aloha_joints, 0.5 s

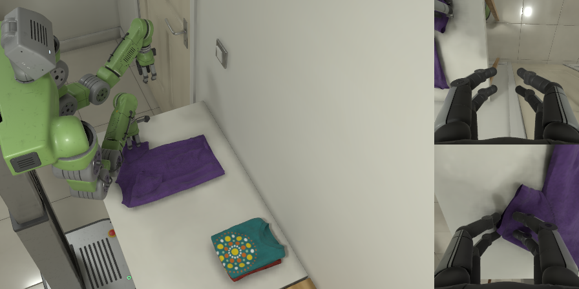R joints -59 11 34 47 143 112 -67, 330 218 16, 0 0 -100, 0 -100 0, 20, tips 18 -17 147, 18 18 147, -18 19 147, -18 -19 146. L joints 29 3 55 60 109 161 -10, 483 417 182, 0 0 -100, 0 100 0, 34, tips 18 25 147, 18 -25 146, -18 -25 147, -18 25 147. Torso joints 747. Base. Camera 62 -1042 1658, 29 53 -79, 90 -43 5
[0.498, 0.045, 0.963, 1.043, 1.897, 2.808, -0.169, 0.27, 0.018, 0.025, 0.147, 0.018, -0.025, 0.146, -0.018, -0.025, 0.147, -0.018, 0.025, 0.147, -1.032, 0.190, 0.597, 0.815, 2.503, 1.952, -1.178, 0.16, 0.018, -0.017, 0.147, 0.018, 0.018, 0.147, -0.018, 0.019, 0.147, -0.018, -0.019, 0.146, 0.747, 0.000, 0.000, 0.000]

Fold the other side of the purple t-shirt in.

[0.498, 0.046, 0.963, 1.042, 1.896, 2.808, -0.169, 0.27, 0.018, 0.025, 0.147, 0.018, -0.024, 0.146, -0.018, -0.025, 0.147, -0.018, 0.025, 0.147, -1.024, 0.159, 0.616, 0.837, 2.497, 1.964, -1.192, 0.01, 0.018, -0.008, 0.147, 0.018, 0.009, 0.147, -0.018, 0.009, 0.146, -0.018, -0.009, 0.147, 0.747, 0.000, 0.000, 0.000]
